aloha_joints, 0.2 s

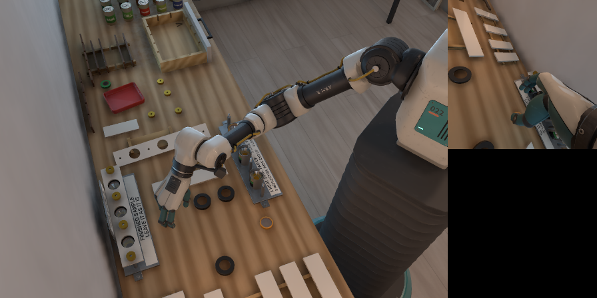R joints 17 40 92 44 -70 -6, 517 -444 116, 2 0 -100, 99 13 2, 58, tips 15 10 124, 24 83 125, 7 84 125, -10 40 66, -22 39 59. Torso joints 407. Base. Camera 860 8 1158, -46 -38 -80, -64 77 0
[0.296, 0.697, 1.600, 0.770, -1.219, -0.112, 0.61, 0.015, 0.010, 0.124, 0.024, 0.083, 0.125, 0.007, 0.084, 0.125, -0.010, 0.040, 0.066, -0.022, 0.039, 0.059, 0.407, 0.000, 0.000, 0.000]

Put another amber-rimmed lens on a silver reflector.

[0.331, 0.756, 1.421, 0.902, -1.138, -0.288, 0.61, 0.016, 0.010, 0.124, 0.024, 0.083, 0.125, 0.007, 0.084, 0.125, -0.010, 0.041, 0.066, -0.021, 0.039, 0.058, 0.407, 0.000, 0.000, 0.000]
